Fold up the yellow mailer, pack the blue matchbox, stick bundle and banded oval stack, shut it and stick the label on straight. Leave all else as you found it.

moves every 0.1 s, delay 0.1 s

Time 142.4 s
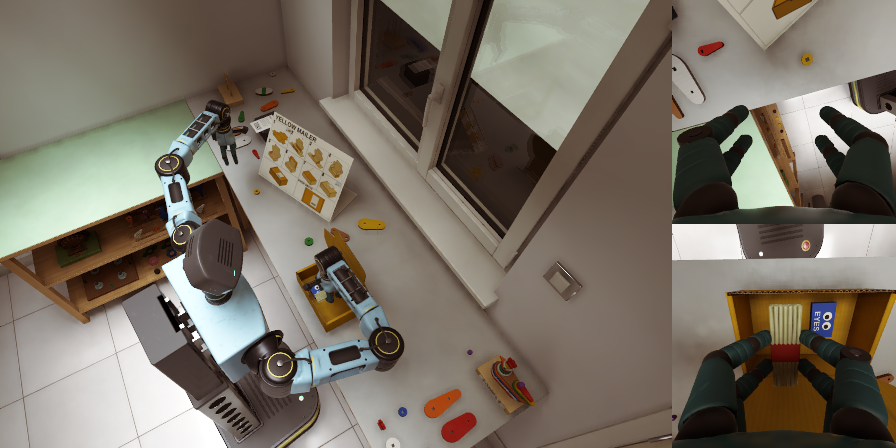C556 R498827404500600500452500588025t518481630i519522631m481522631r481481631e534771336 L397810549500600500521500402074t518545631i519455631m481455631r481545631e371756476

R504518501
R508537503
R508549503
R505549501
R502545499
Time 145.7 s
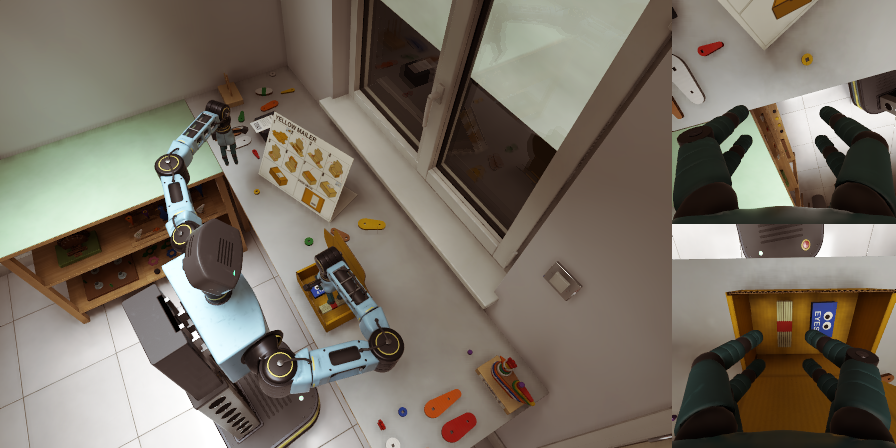C556 R498827404500600500452500588043t518471631i519530631m481529631r481470631e534771335 L397810548500600500521500402074t518545631i519455631m481455631r481545631e371756476

hold
R510486484501499498500
R521472469502498497500
R530463459503498496500
R532461456503497496500e507477447
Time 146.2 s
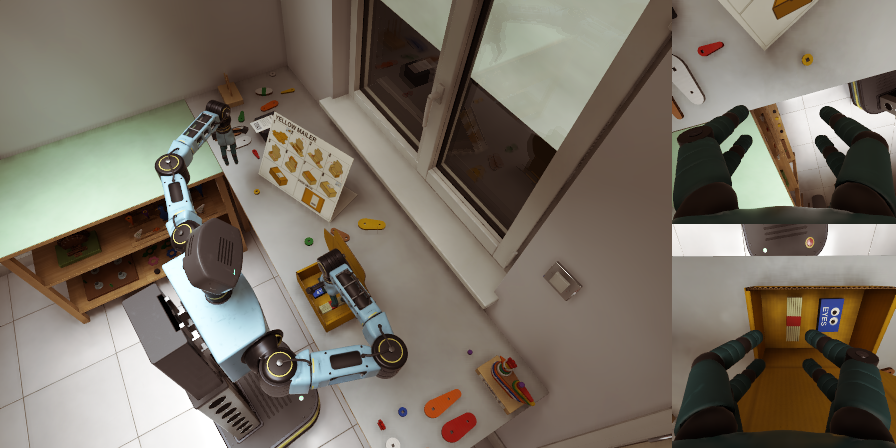C556 R503821398502600502451499587043t518471631i519530631m481529631r481470631e535769330 L397810549500600500521500402074t518545631i519455631m481455631r481545631e371756476

R532461456502497495500
R531461457502497495500 L499499499
R531461457501497495500
R532460457502498496500
R532460456502498496500
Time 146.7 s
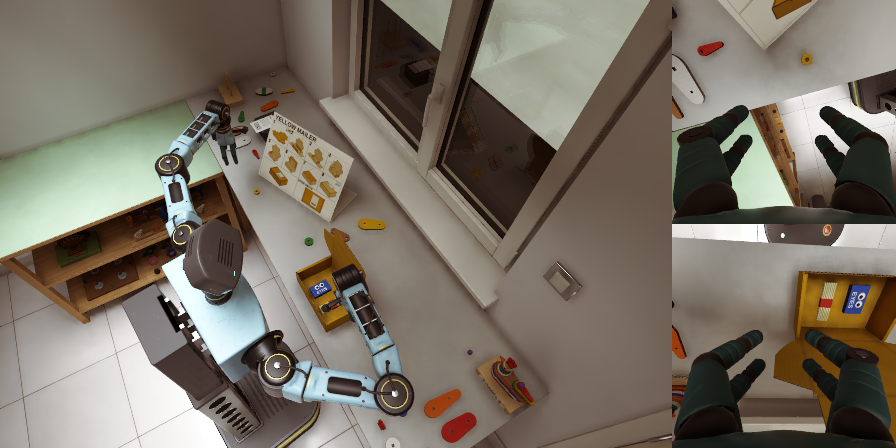C556 R517803379509599507447499585043t518471631i519530631m481529631r481470631e536760305 L397810549500600500521500402074t518545631i519455631m481455631r481545631e372756476

R532461456502498496500
R532461456501497495500
R532461457501497495500
R532460457502497495500
R531461456502497495500
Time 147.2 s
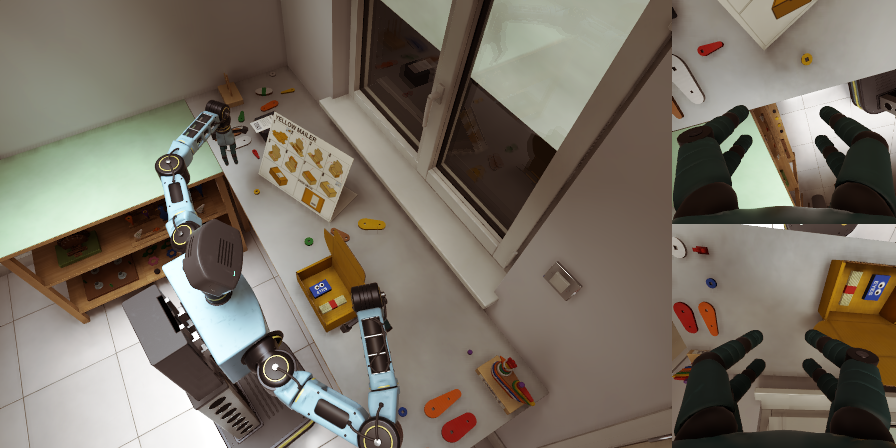C556 R531786360515598512443499582043t518471631i519530631m481529631r481470631e527755283 L397810548500600500521500402074t518545631i519455631m481455631r481545631e372756476

R531461456502497495500
R530463458502498496500
R521474471501499497500
R510487485
hold
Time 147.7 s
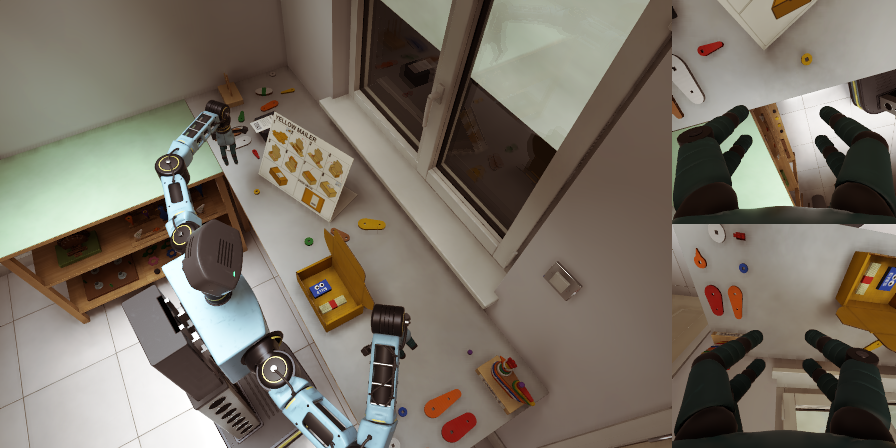C556 R543771344520597516440499580043t518471631i519530631m481529631r481470631e517754270 L397810548500600500521500402074t518545631i519455631m481455631r481545631e372756476

hold
R500500499
hold
B502503500
B505509499
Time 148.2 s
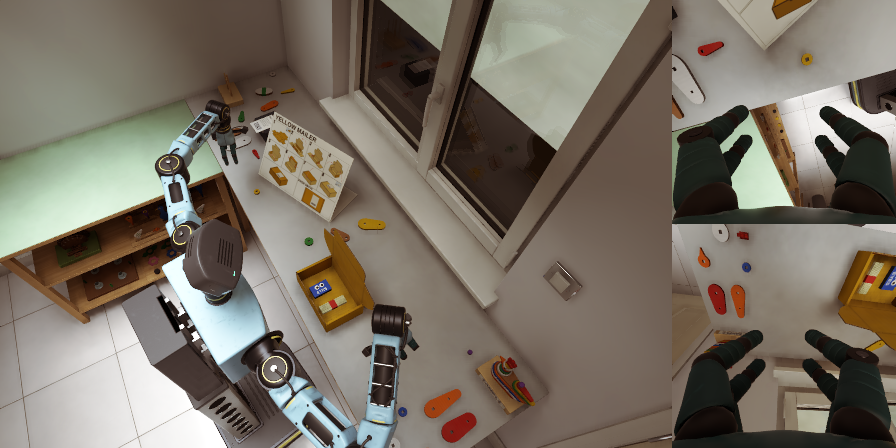C556 R543771344521597515440500580043t518471631i519530631m481529631r481470631e517754270 L397810548500600500521500402074t518545631i519455631m481455631r481545631e372756476

B508515497
B511522496
B515528496
B518533496
B521538495
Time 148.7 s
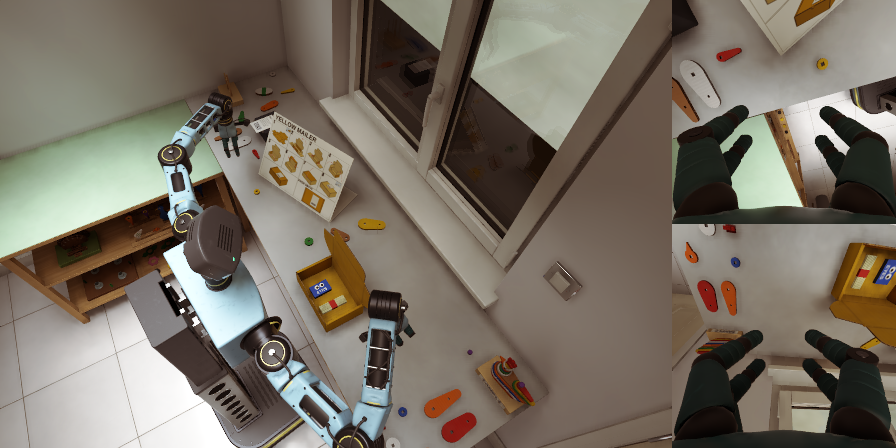C556 R542771354521597515441500581043t518471631i519530631m481529631r481470631e515754279 L398809561500600500519500402074t518545631i519455631m481455631r481545631e371756487

B523544493
B526548492
B528552492
B530556492
B531559492
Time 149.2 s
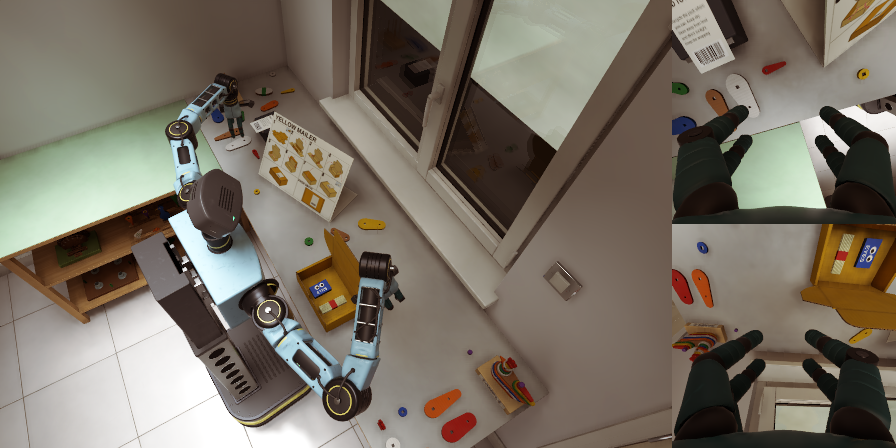C556 R538771380521597514444500583043t518471631i519530631m481529631r481470631e509754304 L400810590500600500517500401074t518545631i519455631m481455631r481545631e371756515

B532560491
B534562491
B535564491
B535564491
B534563490
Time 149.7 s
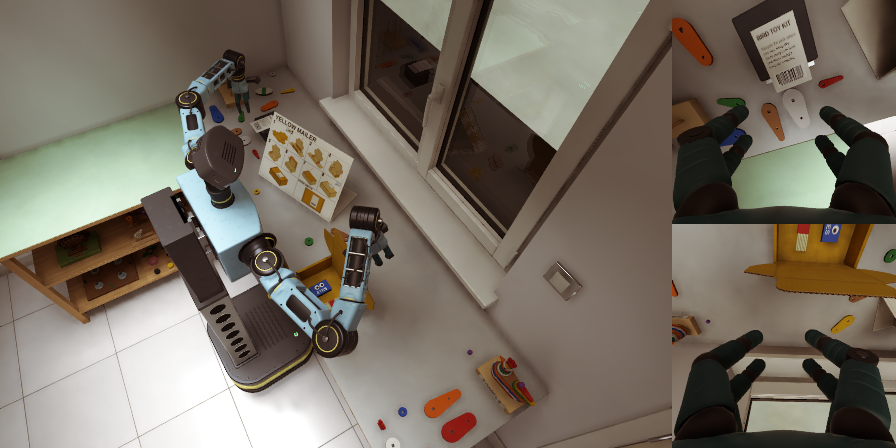C556 R533771414522597514446500584043t518471631i519530631m481529631r481470631e503754338 L402810628500600500514500401074t518545631i519455631m481455631r481545631e371756554

B534563490
B533562491
B532559492
B530556492
B529553492
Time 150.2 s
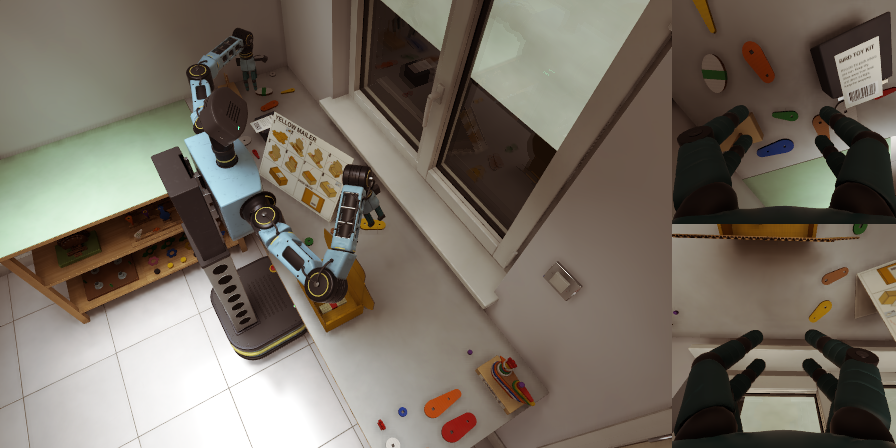C556 R530770444522597513449500586043t518471631i519530631m481529631r481470631e497754373 L406810663500600500510500401074t518545631i519455631m481455631r481545631e373756594

B527549492
B524545493
B521540494
B518535495
B516529496
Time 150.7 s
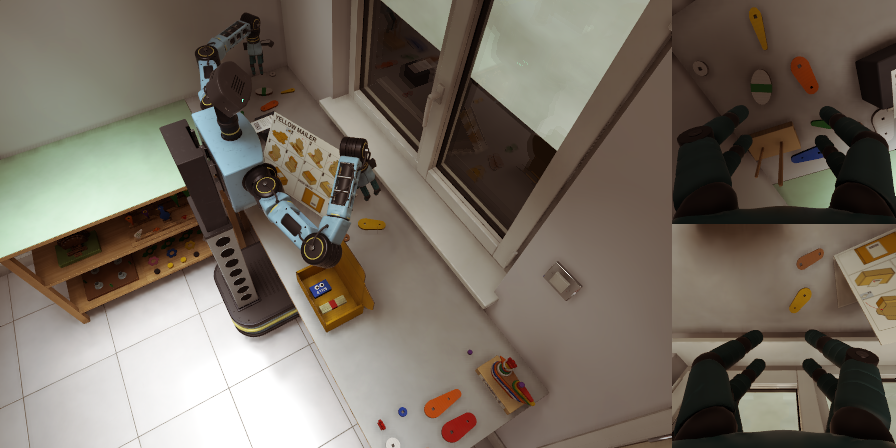C556 R529771472522597512452500588043t518471631i519530631m481529631r481470631e493754400 L411810695500600500507500400074t518545631i519455631m481455631r481545631e375756624

B513524497
B509518497
B505511498
B503504499
hold
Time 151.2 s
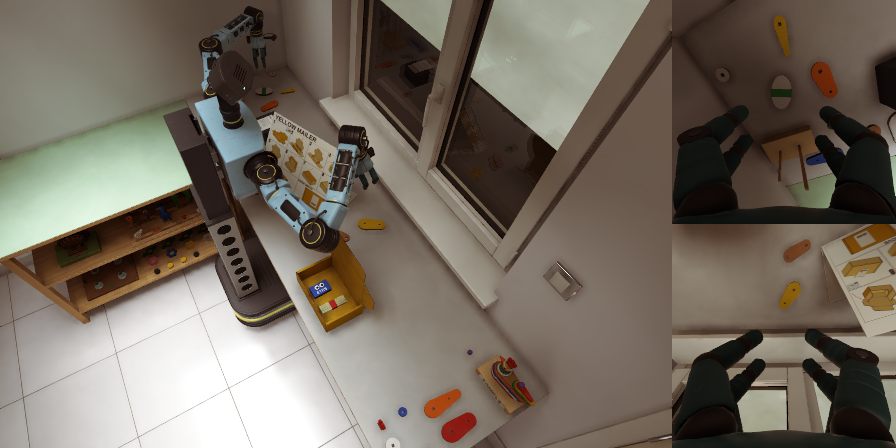C556 R528771483523597512453500588043t518471631i519530631m481529631r481470631e491754412 L413810706500600500506500400074t518545631i519455631m481455631r481545631e377756637

hold
hold
hold
R499500500
R499504499e500504500 L499504499e501504500
